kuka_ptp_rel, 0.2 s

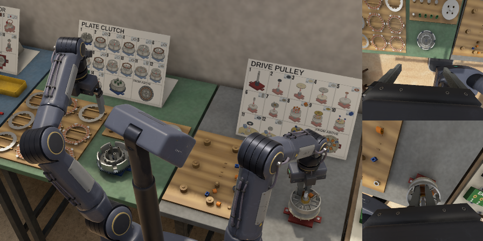R joints -40 25 -63 104 4 57 -50, 414 -315 103, 0 0 -100, 48 -88 0, 12. L joints -15 -5 -21 75 -23 107 -13, 323 391 357, 0 0 -100, 0 -100 0, 110. Torso joints 476. Base. Camera -654 -397 1432, 65 30 -70, 37 -93 -6

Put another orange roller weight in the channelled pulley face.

R: PTP_REL {A1 0.14, A2 0.09, A3 0.06, A4 0.05, A5 0.06, A6 -0.08, A7 -0.08}
R: GRIP(26.9)
